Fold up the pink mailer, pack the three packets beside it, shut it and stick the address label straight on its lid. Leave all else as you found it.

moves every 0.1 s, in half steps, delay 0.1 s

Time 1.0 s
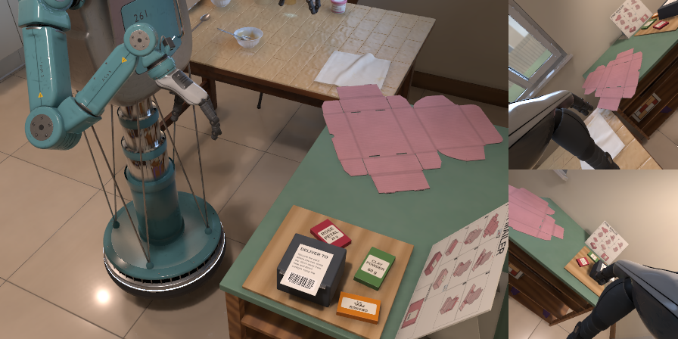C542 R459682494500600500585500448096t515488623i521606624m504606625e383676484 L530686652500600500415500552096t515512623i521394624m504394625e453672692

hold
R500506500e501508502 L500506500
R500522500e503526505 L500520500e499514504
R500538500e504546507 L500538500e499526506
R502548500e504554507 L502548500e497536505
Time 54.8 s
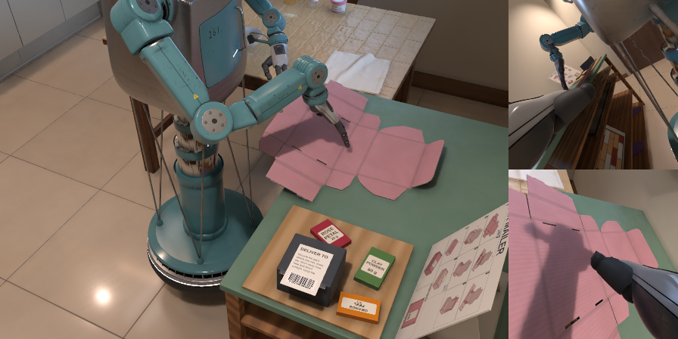C542 R532729538464593496592537510040t557591569i526643596m505651605e466687499 L515742626504597475482525595043t556409568i527357597m504345600e471669710

R462524514505488470500 L564474542510492502500t499500500e511494505
R462526514505488470500m500501499 L583470503508492502500
R464526514505488470500 L595470481506492501500
R468528515507490469500t501500500 L596472477504490501500
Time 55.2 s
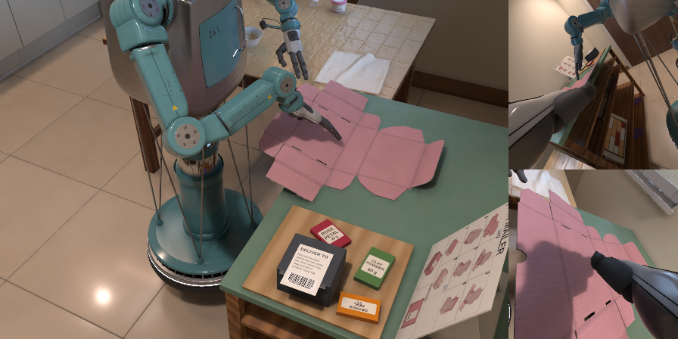C542 R524734541488599498597512520042t556592569i526643596m505653602e445694494 L532735635505598482476519595042t556408569i527357597m504347602e480666712

R476552513508490467500t502500500 L592488468502492500500t501500500
R483576510508490467500 L591506456t503500500
R488572505505494479500t499500499 L592518450500498498500
R493554503 L592520450500496498500t499500500
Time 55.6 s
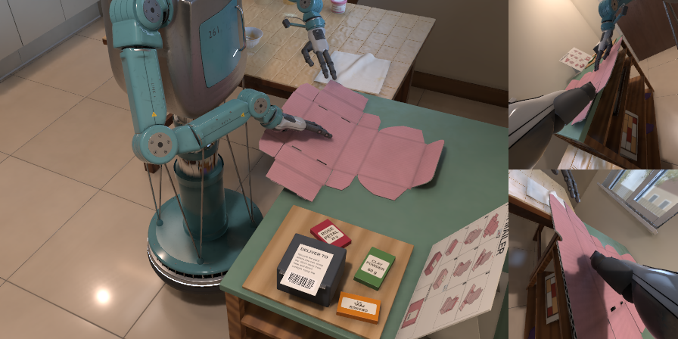C542 R520744543510600502596490526042t557591569i526643596m505654602e432697494 L549734629504599483472517594042t557409569i527357597m504347602e495670709

R496542499500500498500t498500500 L592520452
R498538500t500500501 L590522449498498500500
R497528497t501500501m499498503 L589522447498498500500
Rt502500501i501498504m499493509 L589524445498498500500t501500500
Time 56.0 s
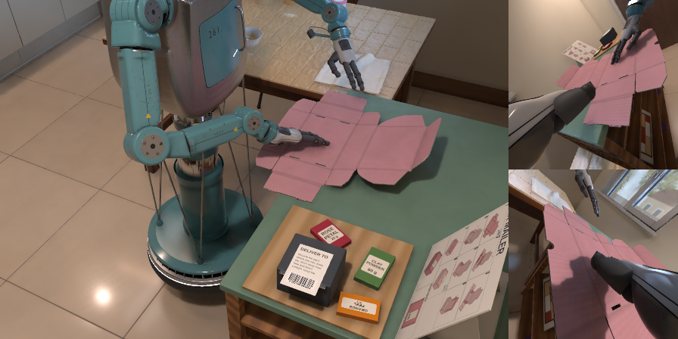C542 R519753544515599504595484527044t556592568i526644595m505657597e429699496 L569738619505599484470517594042t556408569i527357597m504347602e510681697

Rt502500500i501496506m499488513 L588524441497498497500t503500500
Rt499500499i502496506m499489513 L587526438495500497500
Ri502493508m499488513 L577534436493504496500t499500500
Ri503498502m499488513 L565540433491506496500
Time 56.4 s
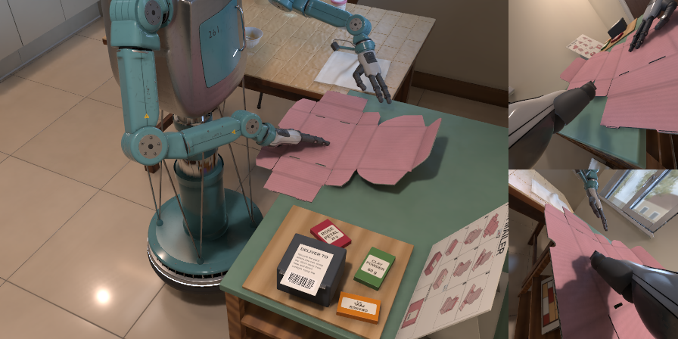C542 R520753544518598505594482527044t557592569i527645596m504656598e427699497 L588743607506598481469520593042t558408569i527357597m504347602e523689678

Ri503501498 L540530454495504497500
Rt501500501i503503496m499488513 L513512480499502498500
Rt502500501 Lt501500500
Rt502500501i499500499m498488513 L500500502t503500500
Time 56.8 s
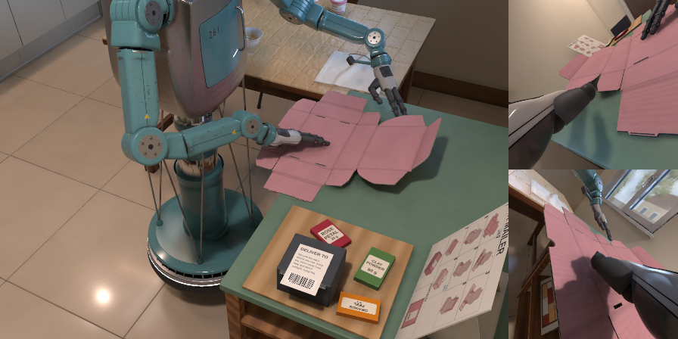C542 R520754544518598505594481527045t556592568i529646594m505656598e427699497 L597749597506597477473524593042t556408569i527357597m504347602e530691664

R497514497t499500500i498499502m499488513 L502502500
Ri497497503m500488513 L502514492t499500500
Ri498497503 L502528484
Ri498496504m501488513 L500522467
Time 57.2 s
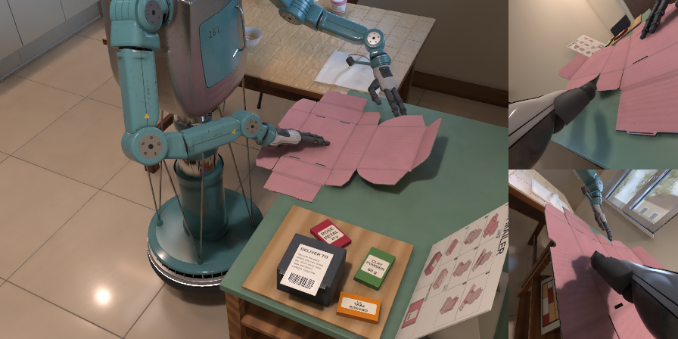C542 R520754544518598505594481528045t556592569i528646594m504657598e427699497 L597750596507597477473524593042t558408569i527357597m504347602e529692663

Rt501500500i498495506m502488513 L499508452
Rt503500500i498495507 L496500446t501500500
Ri498496506m502488513 L496496448t502500500
Rt499500500i497495507m502488513 L493468468500502500500
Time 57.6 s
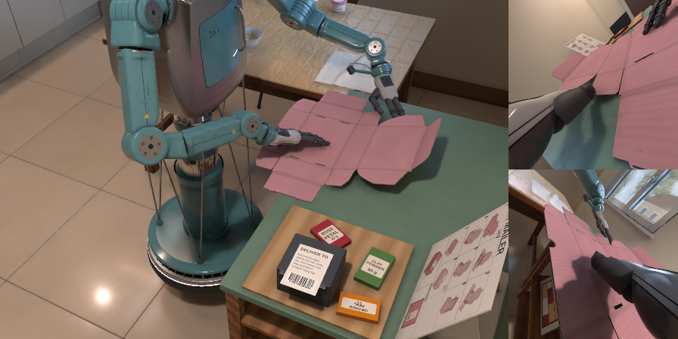C542 R520753544518598505594481527043t557592569i527644596m504656599e427699497 L596753586506597477473524593041t556408569i527357597m504347602e531693654

Ri497494507m503488513 L492432492500506500500t500501500i500499499
Ri498499501 L489418512500516500500t499501500i500499498
R492516498497500512500i500503496 L485420519498526500500i500498497
Rt501500500i501504494m505490511 L482430523498534500500t499500500i500496495
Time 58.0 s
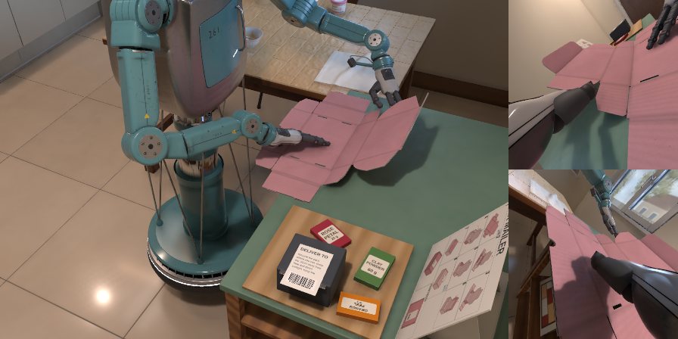C542 R520753544519598505594481527043t556592569i526644597m503655600e427699497 L594740585505597477481523595042t557409569i526358598m504347602e533690661

Rt503500500i502504494m506490510 L478438524500538502500t501499500i501496494
Ri502504494m507491510 L472450524500540502500t502499500i501496494
R496514499t499500499 L467460525500540502500i502498496
Rt497499499i501504494m502488513 L464472522501538506500t499500500i504498498
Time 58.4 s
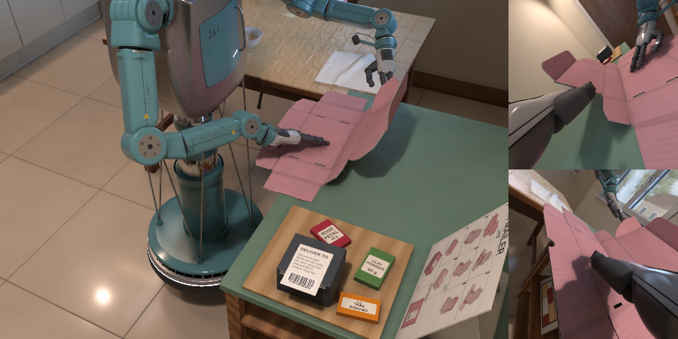C542 R520754544518598505594481527045t558592569i527646594m507657598e427699497 L589729590500597476503524597042t557408569i525356595m504347602e535686664

Rt498499500i500501499m499488513 L462482520502538509500t497501499i506501502
Ri499499502m496488513 L463492518503536515500t498501500i507505506
Rt501500501i499497504m493488513 L465500516505532522500i508505506
Rt502501501i499497504m492488513 L459510519510524529500t501500501i506505506
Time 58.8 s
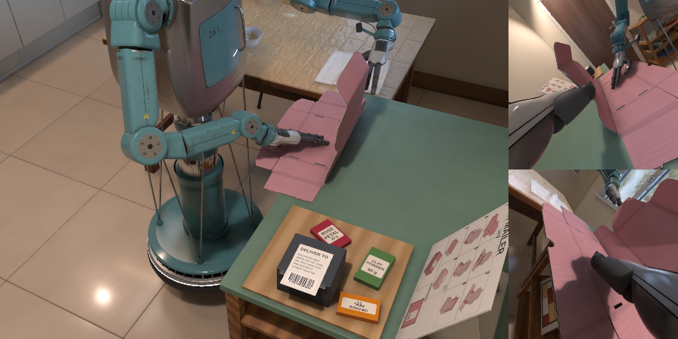C542 R520754544518598505594481527046t556591568i528648591m506656598e427699497 L581724595487597479528524593042t556409568i528356596m504347602e538683664

Rt502501500i500499501m492488513 L449518525513516534500t502499500i502503504
Rt499500499i501503495 L440526529514512534500i497500500
Ri502504494m495488512 L435536532513510532500t499500499i493495494
Rm498490511 L435550532509508523500i490495494
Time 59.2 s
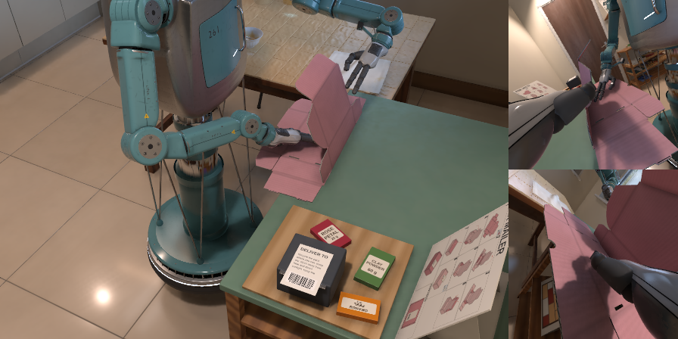C542 R519753544518598505594481528044t557592568i526645595m502656599e427699497 L568728601460591491534524591040t558408568i529360601m504347602e538684662

Ri502504494m500490511 L440556529505504512500i491495494
Rt501500501i500501498m502489512 L461538517i496496494
Rt502500501i499500500m503489512 L486516507t501500501i503496495
Ri499499502m504489513 Lt502500501i507497496m502502502
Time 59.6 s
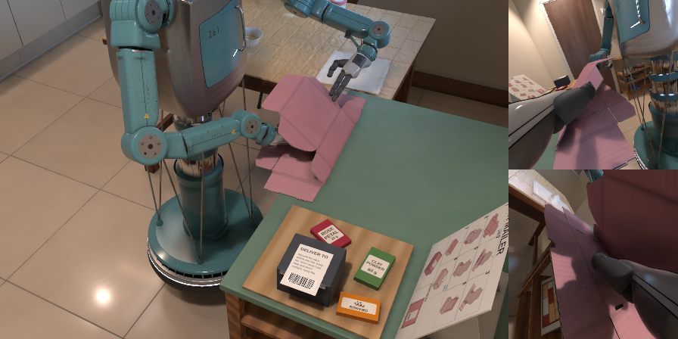C542 R519754544518598505594481528046t556591568i528648592m503656598e427699497 L557736606453588494534524591043t556409568i519355595m503346601e534687666

Rt499500500 L503500497i506498498m504503504
Rt498500499m502489512 L524478487t499500500i504501501m505505506
Ri500499501m500494507 L551454475500500498500t498500499m506505506
Rt500500499i500498502m499497504 L563450470497498487500i501502503m504504505
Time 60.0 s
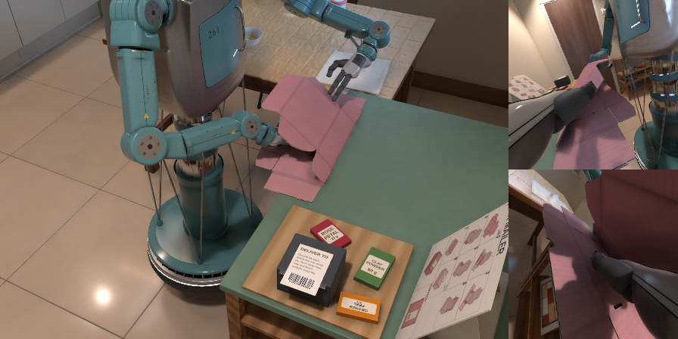C542 R519753544519598505594481528045t556591569i527646594m506656599e427699497 L559735605453588494534525591043t557409569i526353593m505347603e535686665

Rt501500500i500498502m497497504 L558464471492494473500t500500499i500502503m501501502
Rt503500501i499496504m495496505 L556474472487492468500t501500500i500504504m497498498
Ri499493507m494497503 L557478475487492468500t502500501i501500500m496497496
Rt499500500i499491510m494499502 L565486470489492467500t502500501i501497496m497495494
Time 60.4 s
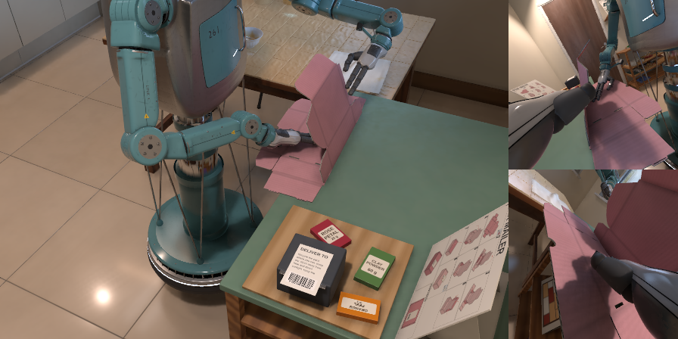C542 R519754544518598505594482528045t557591568i526646594m504658597e427699497 L574726598470594486534525591040t556409568i526357598m507349606e540682661

Ri500491510m495502498 L568494467489492469500t499500500i501497496
Ri501494508m497503495 L561500469491494477500i501496494m499495494
Ri502493508m501502497 L553506476493494484500
Rt501500500i502492509m505502497 L544510480i500502502
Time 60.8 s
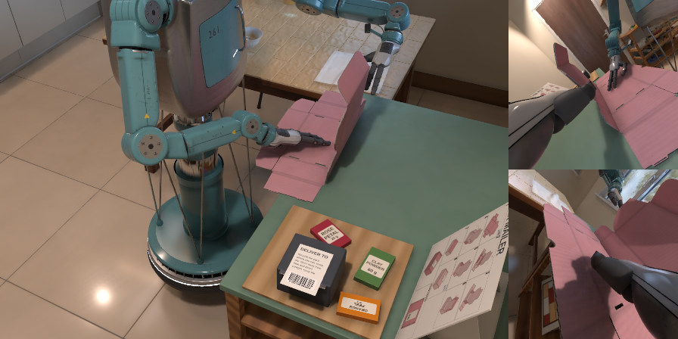C542 R519754544518598505594482528046t556591568i526645595m500659595e428699497 L586725592488597479534524591044t556409568i527354593m505345600e542681656

R499512498t502500501i502491510m509502496 L541514485t501500501i499504506
Ri501490510m505499501 L538510511500498500500t503500501
Rt499500500i501491510m500498503 L539506544
Ri499491509m496499501 L541504563t499500499
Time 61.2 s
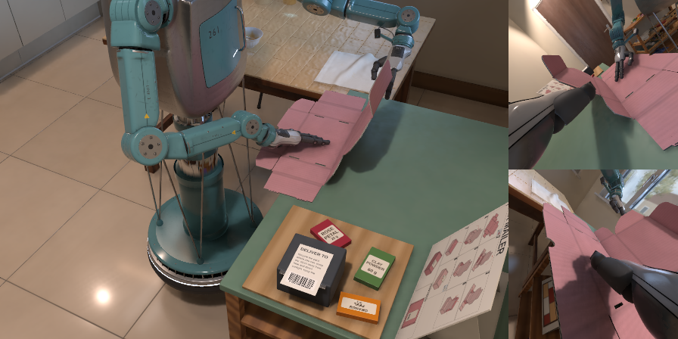C542 R519754544517598505594482527046t557591569i528645595m507659595e427699497 L595727590491597477533525591044t557409569i527355595m504344599e547676648

Ri498491510m494501499 L539504561502500499500i500499499
Ri498491509m493502497 L530506546512500495500t498500499
Rt501500500i498490510m493504494 L519506531523498491500
Rt503500500i499491509m496503494 L513508522529496490500t501500501
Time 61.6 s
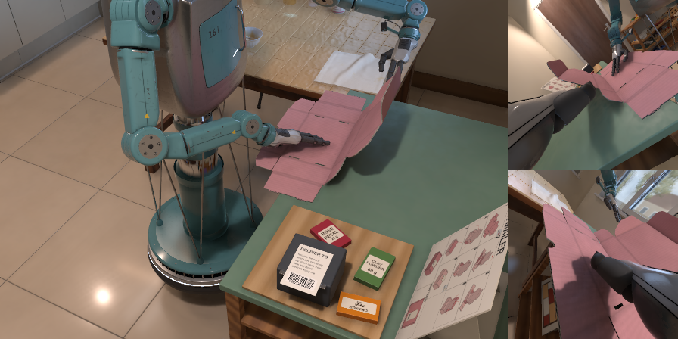C542 R520754544518598505594482528045t556591568i527645596m501659595e427699497 L603728603494598482533519592044t556409568i527355596m504344599e551668647

Ri499490510m502499501 L510508517531496491500t502500501
Rt499500500i499489511m505497505 L505512505531498491500t502500501
Ri500489511m505498503 L496514491529498488500t499500499
Rm507500500 L492516484527498490500e493510511
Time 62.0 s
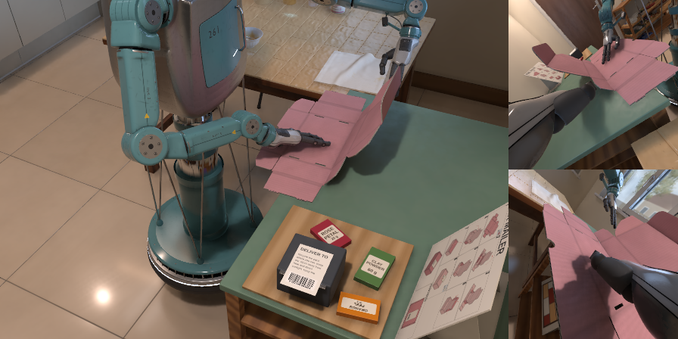C542 R520754544518598505594482528045t558591568i526644596m501658597e428699497 L605730607500600501532499595044t557409569i527355595m504344599e551670649

Ri500490510m508501498 L491516486527498490500t498500499
Rt501500500m510503494 L496508489518498494500
Rt503500500i500491509m507504493 Lt501500500
Ri499492508m502504493 L500500498t503500501
